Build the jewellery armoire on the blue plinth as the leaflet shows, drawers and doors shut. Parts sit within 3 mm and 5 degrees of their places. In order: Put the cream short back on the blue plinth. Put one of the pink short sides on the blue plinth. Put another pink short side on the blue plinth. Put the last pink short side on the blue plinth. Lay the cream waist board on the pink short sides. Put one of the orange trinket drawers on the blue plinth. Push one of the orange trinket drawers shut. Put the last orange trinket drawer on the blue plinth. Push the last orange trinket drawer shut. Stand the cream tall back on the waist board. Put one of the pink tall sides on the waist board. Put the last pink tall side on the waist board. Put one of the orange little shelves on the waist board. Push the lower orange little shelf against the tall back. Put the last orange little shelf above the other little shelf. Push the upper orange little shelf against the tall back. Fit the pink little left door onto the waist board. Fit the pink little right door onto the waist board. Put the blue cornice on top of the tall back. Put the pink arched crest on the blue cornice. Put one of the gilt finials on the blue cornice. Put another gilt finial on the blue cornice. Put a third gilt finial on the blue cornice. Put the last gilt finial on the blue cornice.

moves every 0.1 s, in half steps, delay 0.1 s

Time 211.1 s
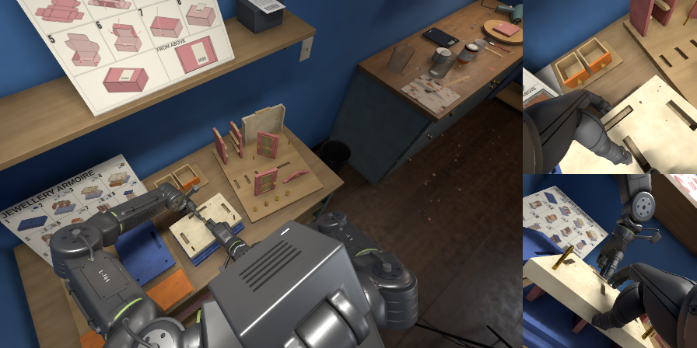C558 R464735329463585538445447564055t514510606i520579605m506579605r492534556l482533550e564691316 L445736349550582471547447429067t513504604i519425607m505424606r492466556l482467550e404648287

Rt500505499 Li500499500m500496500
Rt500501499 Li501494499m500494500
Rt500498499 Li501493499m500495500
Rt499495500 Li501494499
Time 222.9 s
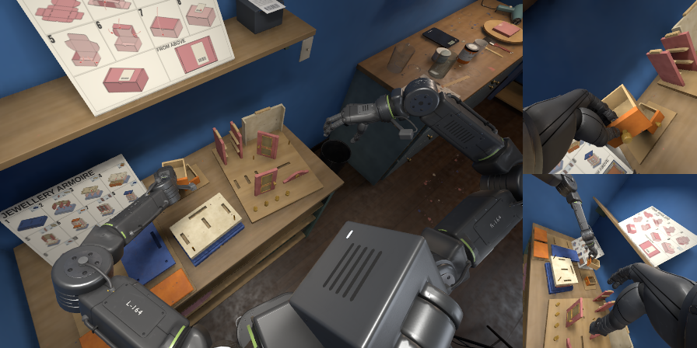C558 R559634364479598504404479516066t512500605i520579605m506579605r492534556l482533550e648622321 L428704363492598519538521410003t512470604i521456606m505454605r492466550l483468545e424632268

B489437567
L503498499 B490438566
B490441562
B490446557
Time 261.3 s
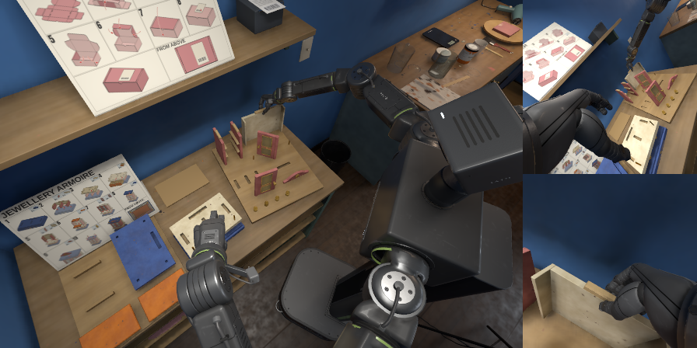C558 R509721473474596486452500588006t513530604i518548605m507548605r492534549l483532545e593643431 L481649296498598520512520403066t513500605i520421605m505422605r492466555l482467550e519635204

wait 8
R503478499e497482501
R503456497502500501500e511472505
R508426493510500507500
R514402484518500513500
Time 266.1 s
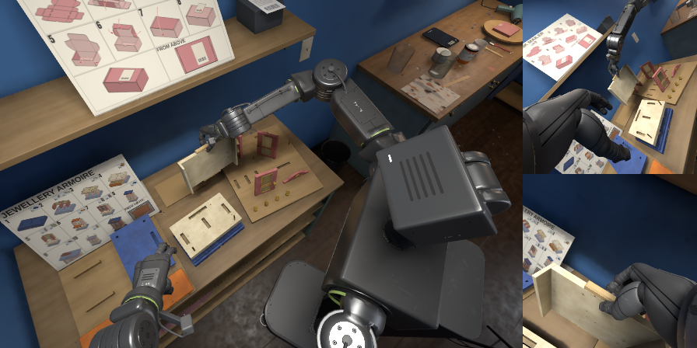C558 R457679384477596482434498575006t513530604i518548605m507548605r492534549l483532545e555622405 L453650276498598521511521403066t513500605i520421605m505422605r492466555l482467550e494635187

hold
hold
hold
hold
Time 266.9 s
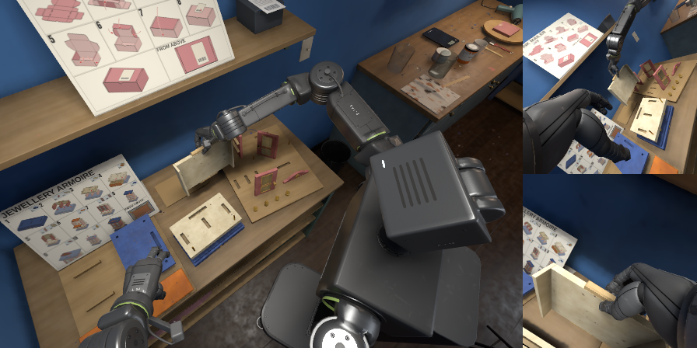C558 R455679382477596482434498575006t513530604i518548605m507548605r492534549l483532545e551622401 L451650275498598520511521403066t513500605i520421605m505422605r492466555l482467550e488635183

hold
hold
hold
hold
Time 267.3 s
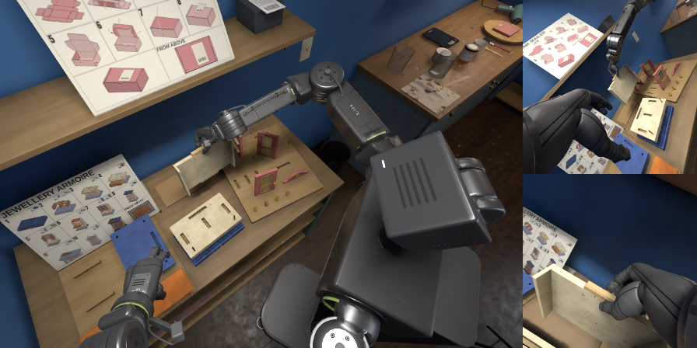C558 R456679383477595482434498575006t513530604i518548605m507548605r492534549l483532545e551622401 L452649275498598520510520403066t513500605i520421605m505422605r492466555l482467550e488635183

R500498496
R497504477
R490512454
R483520426
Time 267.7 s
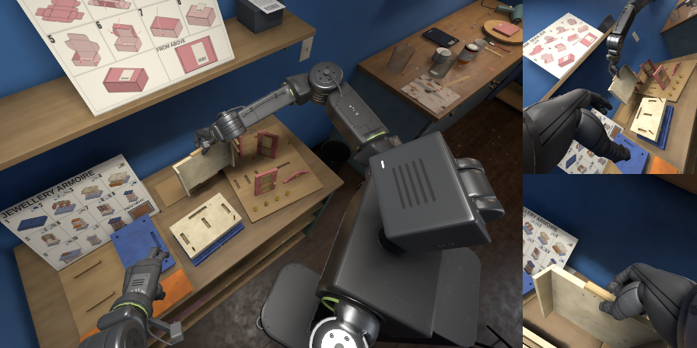C558 R455680381477596482434498575006t513530604i518548605m507548605r492534549l483532545e550622401 L452649275498598520511521403066t513500605i520421605m505422605r492466555l482467550e488635183

R476526405499498502500e437512460
R471532390e430518452
R470534385498498504500e425516443
R472532388
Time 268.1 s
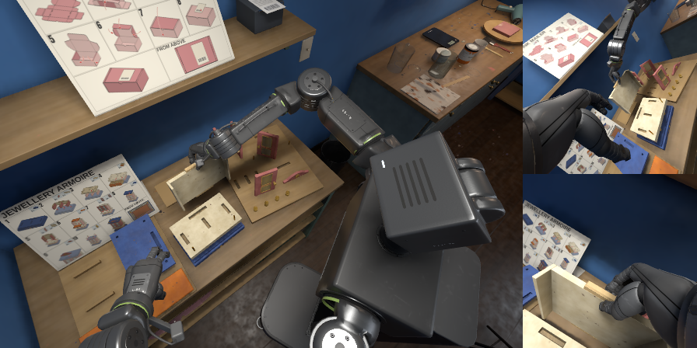C558 R451684367477595482434498575006t513530604i518548605m507548605r492534549l483532545e542624396 L452649275498598520511520403066t513500605i520421605m505422605r492466555l482467550e488635183

R476530399
R484532424
R491534452
R497526477
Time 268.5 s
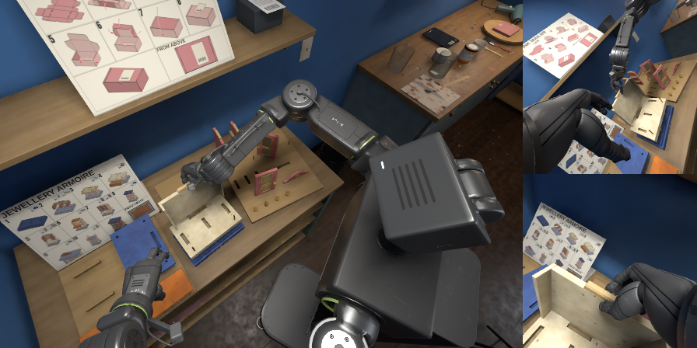C558 R446690352476595481433498575006t513530604i518548605m507548605r492534549l483532545e532627387 L452649275498598520511521403066t513500605i520421605m505422605r492466555l482467550e488635183

hold
R503504497
hold
hold
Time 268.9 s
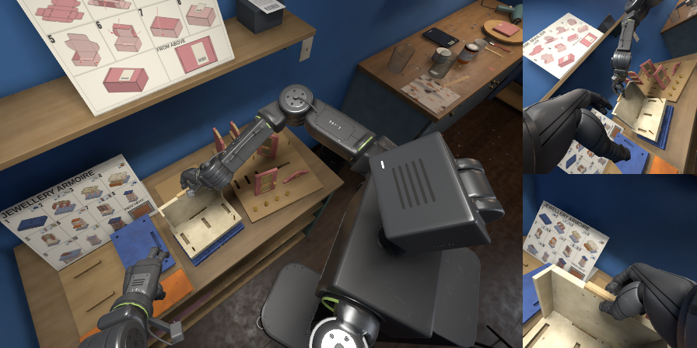C558 R446693350476595481433498575006t513530604i518548605m507548605r492534549l483532545e530629385 L452649275498598520510521403066t513500605i520421605m505422605r492466555l482467550e488635183

hold
hold
R504496502
R505496504
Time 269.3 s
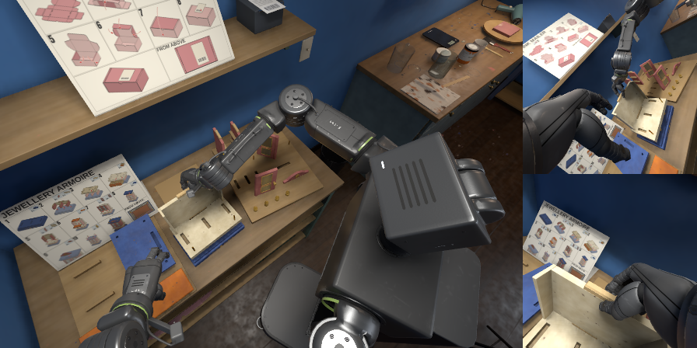C558 R446693349476595481433498574006t513530604i518548605m507548605r492534549l483532545e530630385 L452649275498598520511521403066t513500605i520421605m505422605r492466555l482467550e488635183

R504494506
hold
hold
hold
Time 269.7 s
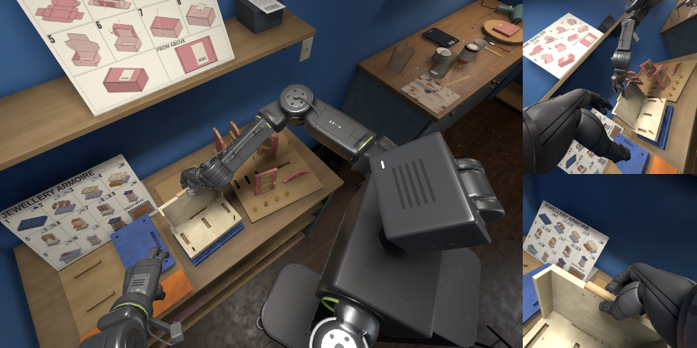C558 R446692350476595481433498575006t513530604i518548605m507548605r492534549l483532545e530629386 L452649275498598520511521403066t513500605i520421605m505422605r492466555l482467550e488635183

hold
R506500501501498503500
R506502501
R507506499
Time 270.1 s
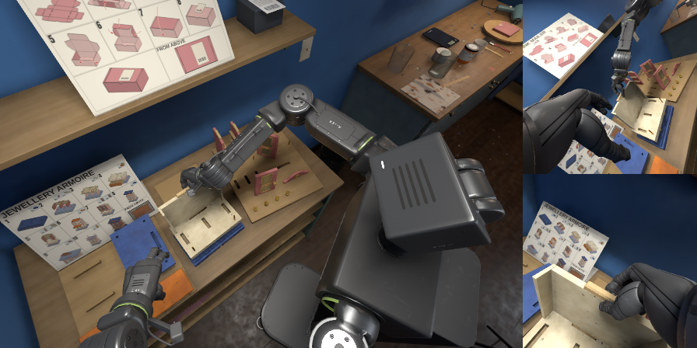C558 R446693350475595481433497574006t513530604i518548605m507548605r492534549l483532545e530629386 L452649275498598520511521403066t513500605i520421605m505422605r492466555l482467550e488635183

R506506501
R504508500
R504510500
R504510500
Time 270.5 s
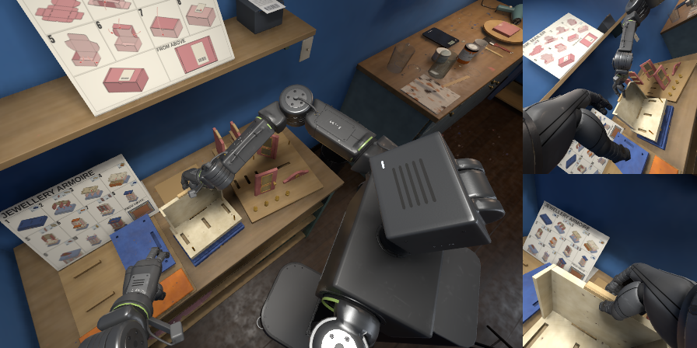C558 R446694350475595481433497574006t513530604i518548605m507548605r492534549l483532545e531630386 L452649275498598520511521403066t513500605i520421605m505422605r492466555l482467550e488635183

R504510500
R504510500
R504508500
R504506500
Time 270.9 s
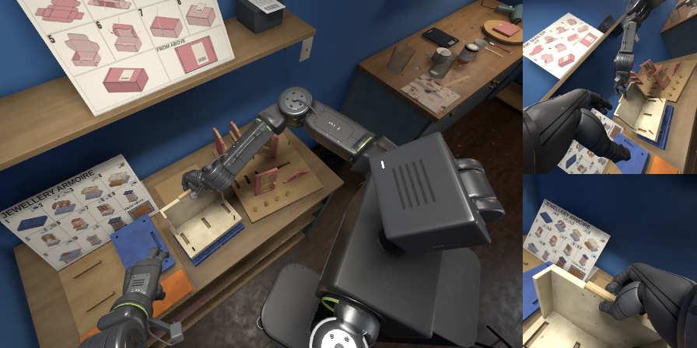C558 R446696350475595481433497574006t513530604i518548605m507548605r492534549l483532545e530632386 L452649275498598520511521403066t513500605i520421605m505422605r492466555l482467550e488635183

hold
hold
R504500502t504531484i498484493m498486492
Rt501514495i499493497m499494497
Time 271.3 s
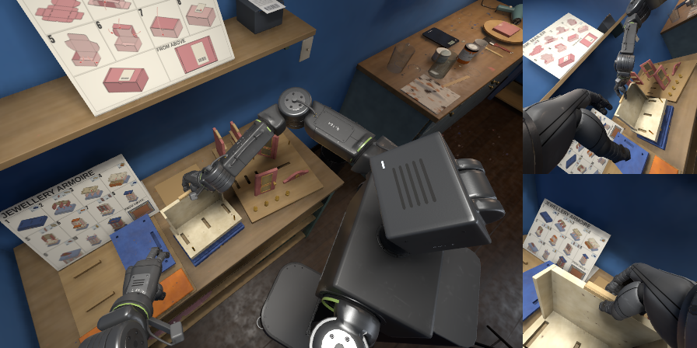C558 R446697350475595481433497574006t513530604i518548605m506548605r492534549l483532545e530632386 L452649275498598520511521403066t513500605i520421605m505422605r492466555l482467550e488635183

Rt501500500i501500500m501500500
Rt501499500i503501500m504501500
Rt501498500i501501500m501501500
Rt500498500i500502500m501502500
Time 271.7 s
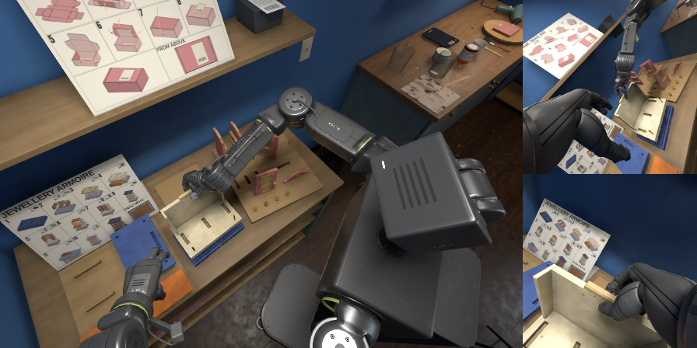C558 R446697350475595481433497574010t513528605i518550605m506550605r492534549l483532545e530632386 L452649275498598520511521403066t513500605i520421605m505422605r492466555l482467550e488635183

Rt500495500i500504500m500504500
Rt500491500i501511500m500510500r500500502l500500501
Rt500491500i502513500m500510500l500501503
Ri502507500m499507500r500499505
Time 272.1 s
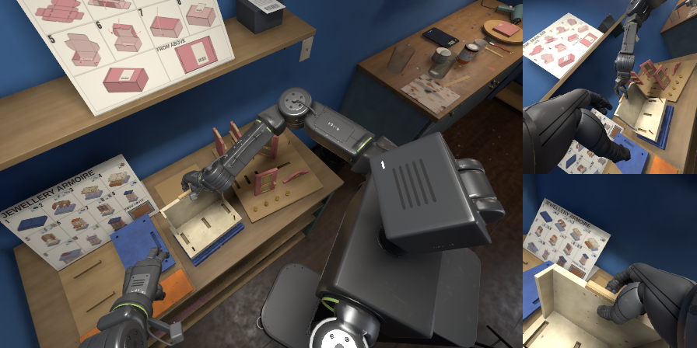C558 R446697350475595481433497574024t513521605i518558605m507557605r492534550l483532546e530632386 L452649275498598520511521403066t513500605i520421605m505422605r492466555l482467550e488635183

hold
Rr499500504l500500502
R504496502i500499500r499500502
R504476502e502484501
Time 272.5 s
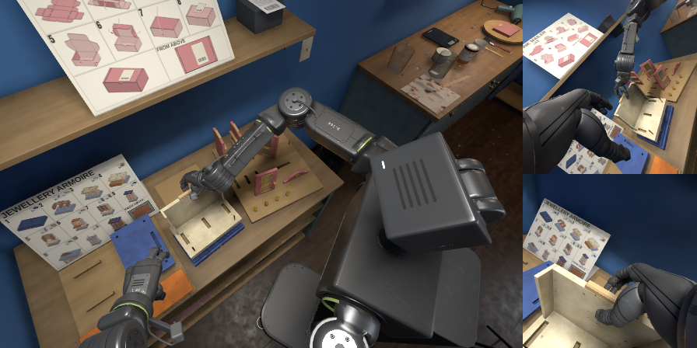C558 R446697350475595481433497574032t513517605i520562605m506562605r492533555l482533549e530632386 L452649275498598520511521403066t513500605i520421605m505422605r492466555l482467550e488635183

R505450504502498501500l500500501e505466503
R507440523507488499500
R512448550517478497500
R515460573524470496500
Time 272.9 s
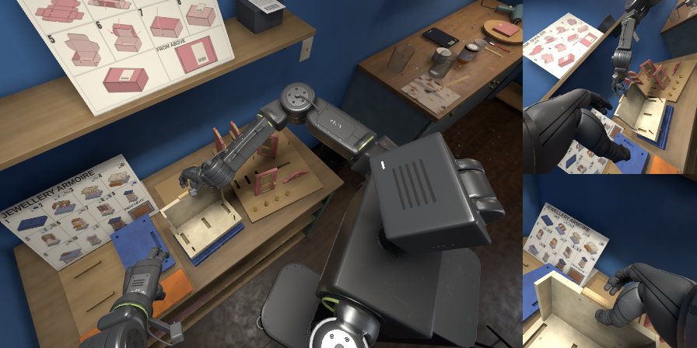C558 R446691351475595482431495572032t513517605i520562605m506562605r491533555l482533550e531629386 L452649275498598520511521403066t513500605i520421605m505422605r492466555l482467550e488635183

R517470587528464496500
R518476590529462494500e544468534
R517476592529460494500
R518478590529462494500
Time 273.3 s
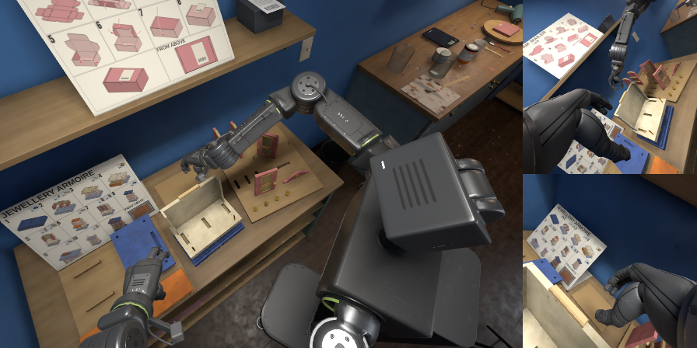C558 R449686365481598492418488556032t513517605i520562605m506562605r491533555l482533550e538624392 L452649275498598520510521403066t513500605i520421605m505422605r492466555l482467550e488635183

R518478590531462495500
R518480590531462495500
R518486590531460495500
R517490592531460495500e537486519
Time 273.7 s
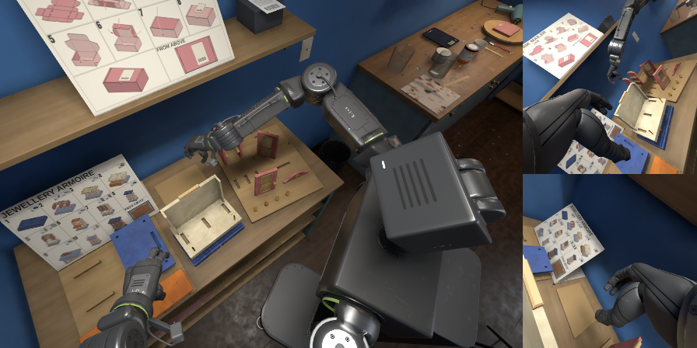C558 R451683379484599505408484536032t513517605i520562605m506562605r491533555l482533550e545620397 L452649275498598521511521403066t513500605i520421605m505422605r492466555l482467550e488635183

R519498592531460495500e534488518
R517502592531462495500e533504520
R518508590529462494500e530516521
R520516591529462494500
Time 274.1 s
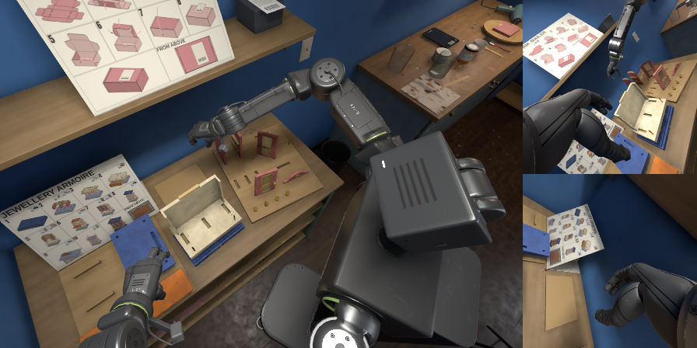C558 R453683393485597518402483512032t513517605i520562605m506562605r491533555l482533550e551618400 L452649275498598520511521403066t513500605i520421605m505422605r492466555l482467550e488635183

R520522591531460495500e525526518
R520528591531460495500e519530516
R520532591531460495500e519538516
R520534591531462495500e514540513
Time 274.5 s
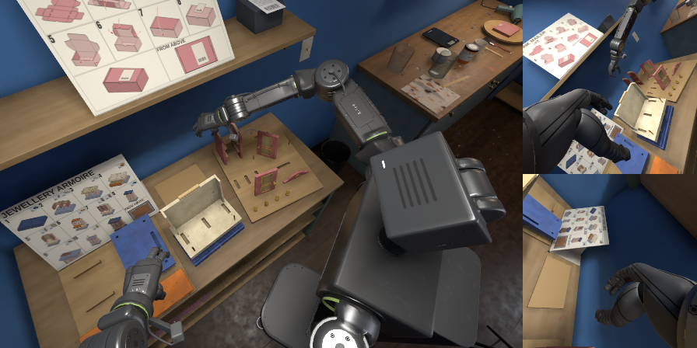C558 R456686408484594530402486489032t513517605i520562605m506562605r491533555l482533550e556622403 L452649275498598520511521403066t513500605i520421605m505422605r492466555l482467550e488635183

R520534591530462496500e511534509
R520540591530460496500e507544508
R520548591531460495500
R516568580528466496500
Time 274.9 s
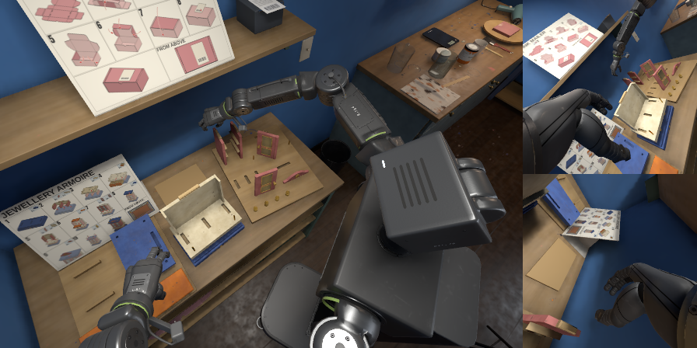C558 R458692422479589540406493467032t513517605i520562605m506562605r491533555l482533550e559627405 L452649275498598520511521403066t513500605i520421605m505422605r492466555l482467550e488635183

R515588564523472497500
R511596543516480499500
R509590524
R507564510
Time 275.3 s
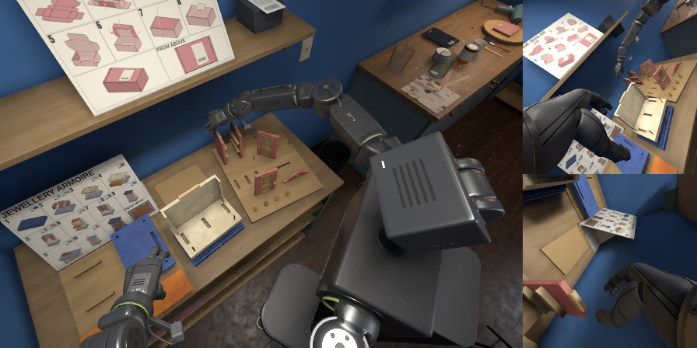C558 R460705432474585547412499453032t513517605i520562605m506562605r491533555l482533550e558640406 L452649275498598520511520403066t513500605i520421605m505422605r492466555l482467550e488635183

hold
hold
hold
hold
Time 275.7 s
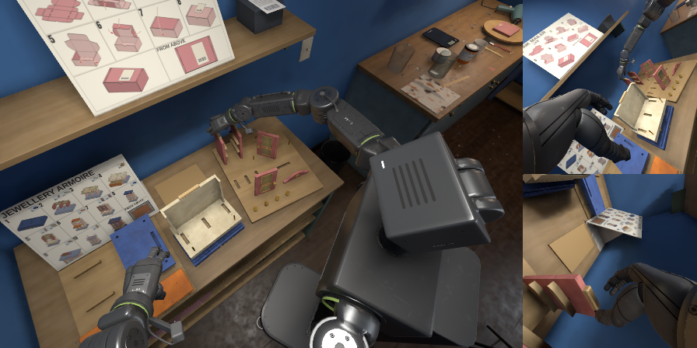C558 R460711433474584548412500452032t513517605i520562605m506562605r491533555l482533550e557646404 L452649275498598520511521403066t513500605i520421605m505422605r492466555l482467550e488635183

hold
hold
hold
R502498496
hold
hold
R502498496
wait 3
R503518499t500505500i500495500m500495500
R504538500
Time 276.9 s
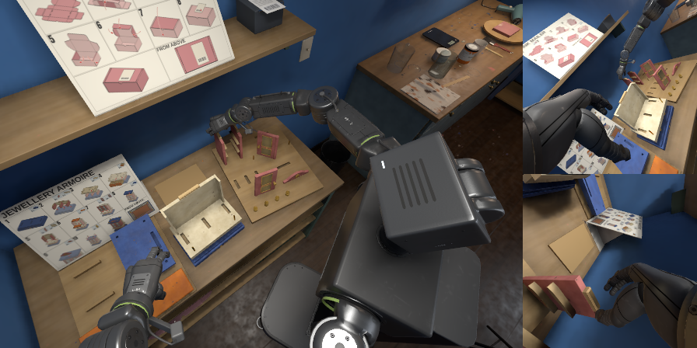C558 R460711433474584548412500452032t513517605i520562605m506562605r491533555l482533550e557646404 L452649275498598520511520403066t513500605i520421605m505422605r492466555l482467550e488635183

R504552500t500505500i500495500m500495500
R503552499t500505500i500495500m500495500
R503536499t500504500i500495500m500495500
R503520497t500504500i500494500m500494500
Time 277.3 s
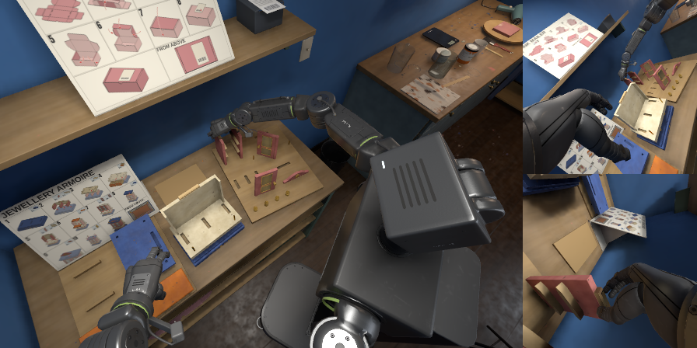C558 R460718433473584548412500452020t513523605i520556605m506556605r491533555l482533550e556651403 L452649275498598520511520403066t513500605i520421605m505422605r492466555l482467550e488635183

Rt499505500i500494500m500494500
Ri500494500m500494500
Rt500505500i500494500m500494500
Rt501507497i499496498m499496498
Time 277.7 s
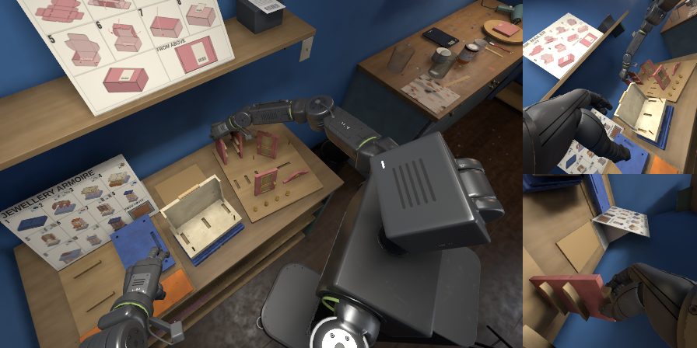C558 R460721433474584548412500452010t512527605i520549606m506549606r491533555l482533550e555653402 L452649275498598520510521403066t513500605i520421605m505422605r492466555l482467550e488635183

Rt503522491i498491496m499491495r500501498l500500498
Rt505534482i496485492m499486491r500500497l501500498
Rt505536480i496482491m499484490
Rm500483490r500500498l501500498
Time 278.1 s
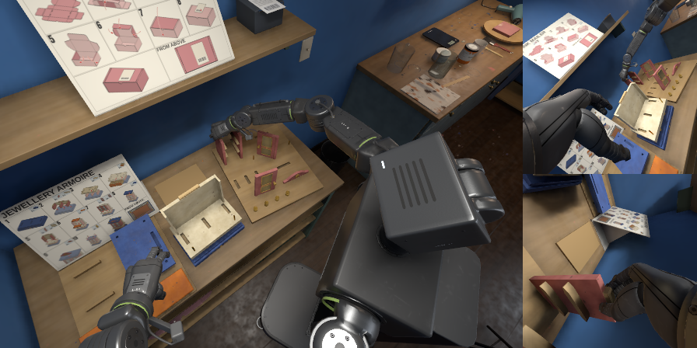C558 R460721433474584548412500452006t512529604i518548605m504548605r491534554l482533549e555653402 L452649275498598520511520403066t513500605i520421605m505422605r492466555l482467550e488635183

Rm503483490r500500498
Rr500500498l500500498
Rr500500498l500500498
hold
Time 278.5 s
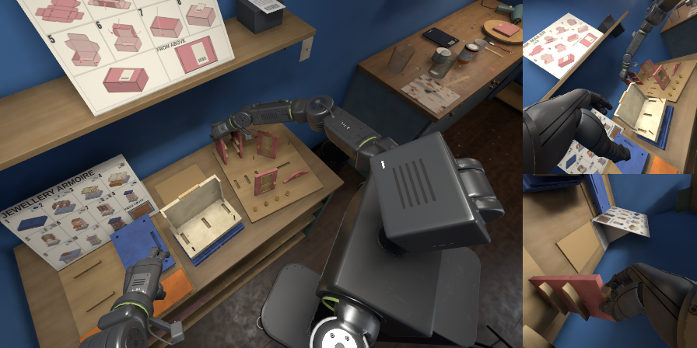C558 R460721433473584548412500452006t513529604i521547605m505547605r492533551l482533546e555653402 L452649275498598520511521403066t513500605i520421605m505422605r492466555l482467550e488635183

R503498499r500501498l500501498
hold
hold
Rr500501499l502498501
hold
hold
Rr500500499
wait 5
R504476495e500476504
R508456488
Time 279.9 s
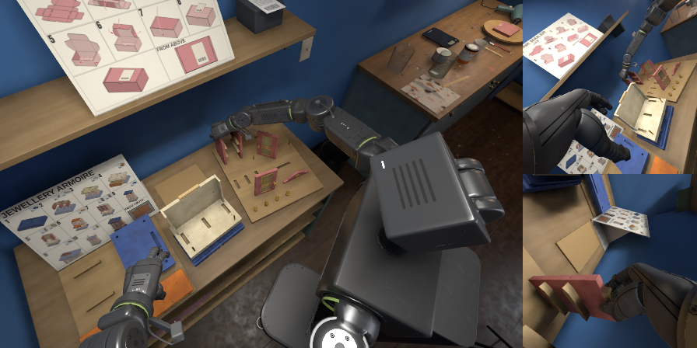C558 R460721433473584548412500452006t513529604i521547605m505547605r492535548l483532545e555653402 L452649275498598520511520403066t513500605i520421605m505422605r492466555l482467550e488635183

R518440460501498498500
R538440427e532398526
R555442395499496497500e551410528
R565444378496496498500e573446529 Le495500502
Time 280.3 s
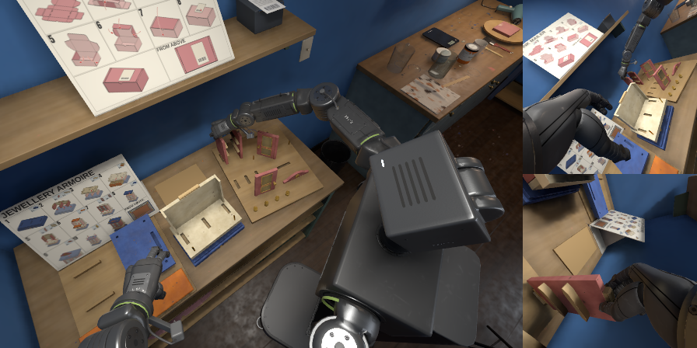C558 R462713427474584548413501451006t513529604i521547605m505547605r492535548l483532545e558643405 L452649275498598520511520403066t513500605i520421605m505422605r492466555l482467550e488635183

R567440370496494500500
R567436370
R564434371499496502500
R564436371500496500500
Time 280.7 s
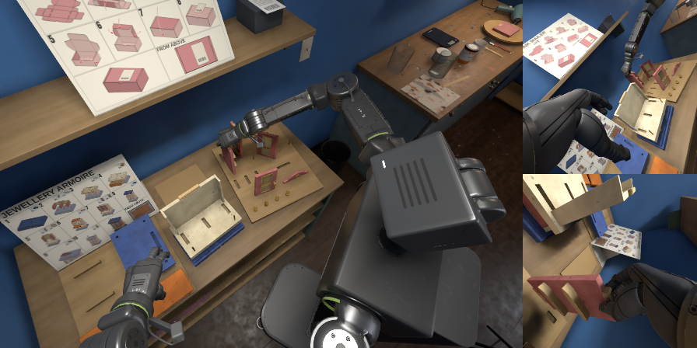C558 R472704407473584546414500449006t513529604i521547605m505547605r492535548l483532545e570636409 L452649275498598520510521403066t513500605i520421605m505422605r492466555l482467550e488635183

R562436370498494499500
R562436370498494499500
R564436371498494499500
R564438371e503484499
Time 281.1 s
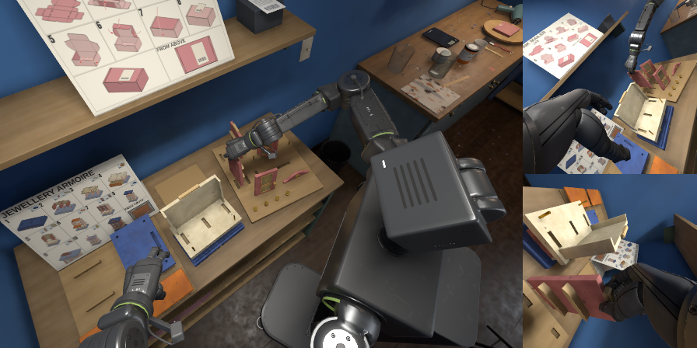C558 R481695387472585545416500446006t513529604i521547605m505547605r492535548l483532545e578635411 L452649275498598520510521403066t513500605i520421605m505422605r492466555l482467550e488635183

R560438369498496499500e487478499
R553438366
R535440362
R517444358e395466474
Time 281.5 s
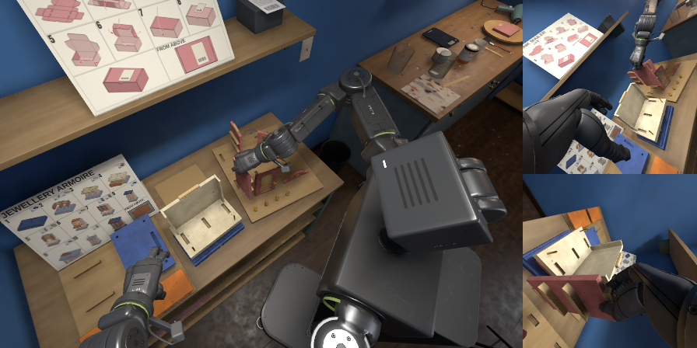C558 R490685367471585544417500445006t513529604i521547605m505547605r492535548l483532545e577633411 L452649275498598520510520403066t513500605i520421605m505422605r492466555l482467550e488635183

R493448358500504500500e361456453
R470454360502508501500e339452433
R446460365502512501500e332438407
R425466371503512503500e341422387
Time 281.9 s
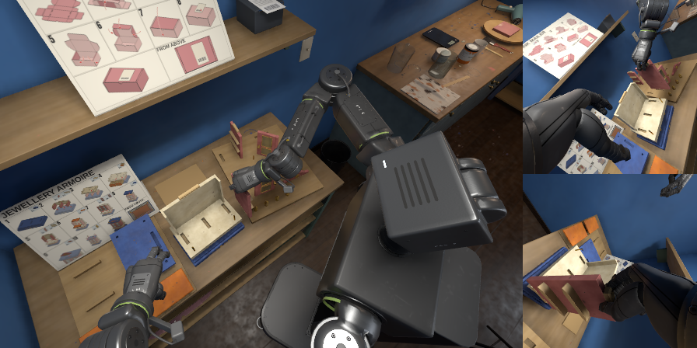C558 R488678345472585545415500447006t513529604i521547605m505547605r492535548l483532545e559627405 L452649275498598520511520403066t513500605i520421605m505422605r492466555l482467550e488635183

R409474381503512503500e358432377
R398482391503510503500e378458378
R388496409503504503500e399494390
R378512430500496504500e422516411
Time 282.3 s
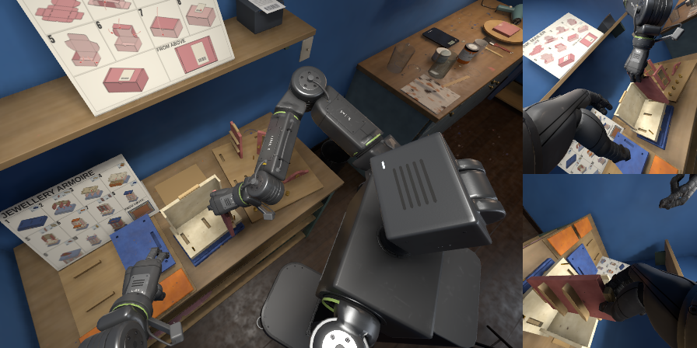C558 R474674327475584548412501453006t513529604i521547605m505547605r492535548l483532545e535617388 L452649275498598520511520403066t513500605i520421605m505422605r492466555l482467550e488635183

R375536466498484504500e447538443
R377556500498472504500e469550472
R387572525499468502500
R400578535498468504500
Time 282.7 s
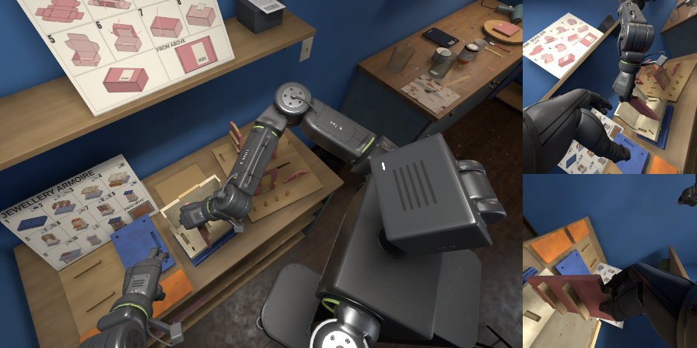C558 R454679321471584546416500446006t513529604i521547605m505547605r492535548l483532545e525620376 L452649275498598520511521403066t513500605i520421605m505422605r492466555l482467550e488635183

R422574526499476502500
R446564512
R470544504499492502500
hold
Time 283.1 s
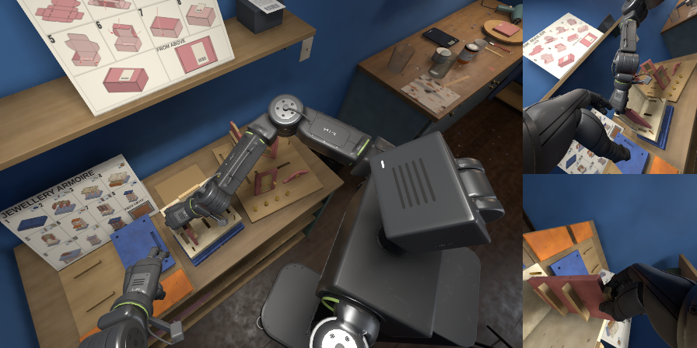C558 R441691324465584542423500437006t513529604i521547605m505547605r492535548l483532545e522629375 L452649275498598520511520403066t513500605i520421605m505422605r492466555l482467550e488635183

hold
R503502503
hold
hold
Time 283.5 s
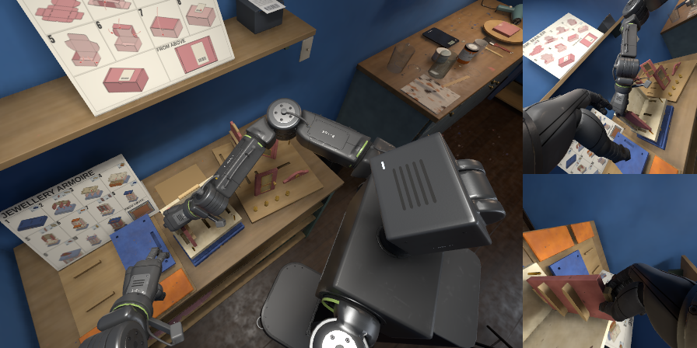C558 R440693324464584541424499436006t513529604i521547605m505547605r492535548l483532545e521632374 L452649275498598520511521403066t513500605i520421605m505422605r492466555l482467550e488635183

hold
hold
hold
R504498502
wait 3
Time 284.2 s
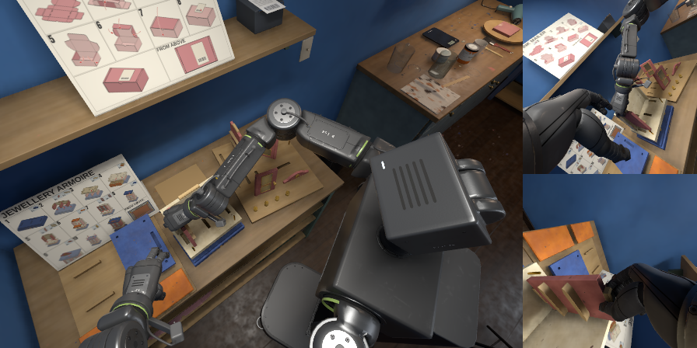C558 R440693324464584541424499435006t513529604i521547605m505547605r492535548l483532545e522632374 L452649275498598520511521403066t513500605i520421605m505422605r492466555l482467550e488635183

R500498500
R496498500499500502500
R492500498
R492500498
R494500499499500502500
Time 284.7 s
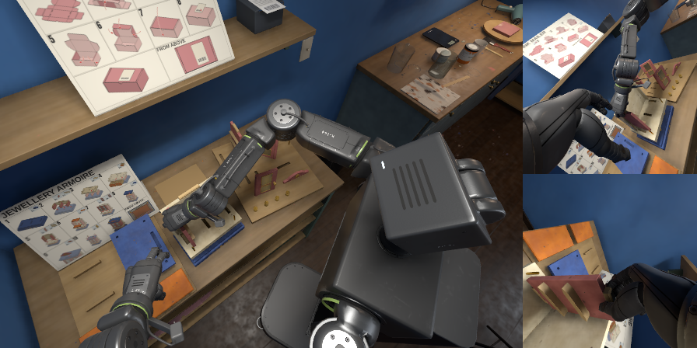C558 R439693324464584541424499435006t513529604i521547605m505547605r492535548l483532545e521632374 L452649275498598520511521403066t513500605i520421605m505422605r492466555l482467550e488635183

R495498497
R496498498499500502500
R498500499
R500504500
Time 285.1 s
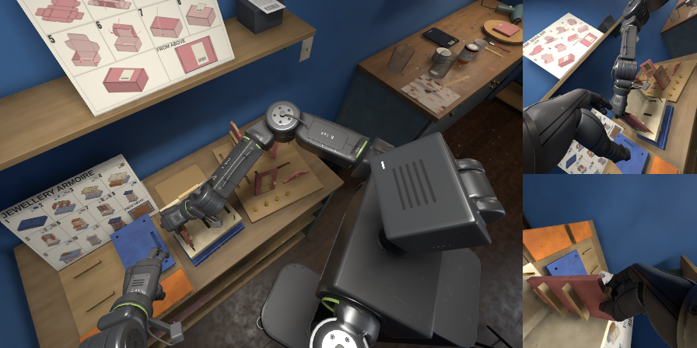C558 R437693324463584541424498435006t513529604i521547605m505547605r492535548l483532545e521633373 L452649275498598520511521403066t513500605i520421605m505422605r492466555l482467550e488635183

R503508499499500502500
R503510499
R504510500
R504510502
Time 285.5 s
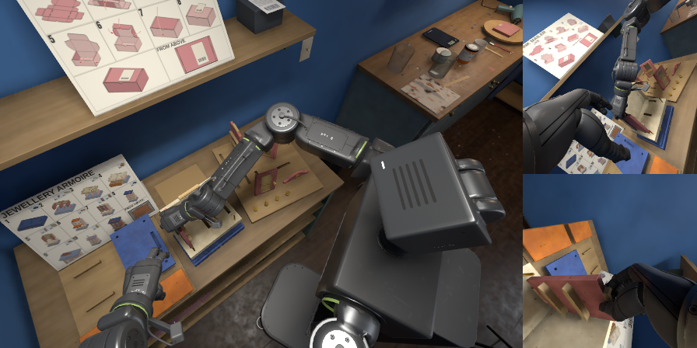C558 R437695323463583541424497436006t513529604i521547605m505547605r492535548l483532545e520634372 L452649275498598520511521403066t513500605i520421605m505422605r492466555l482467550e488635183

R504510502
R504510502
R504508500
hold
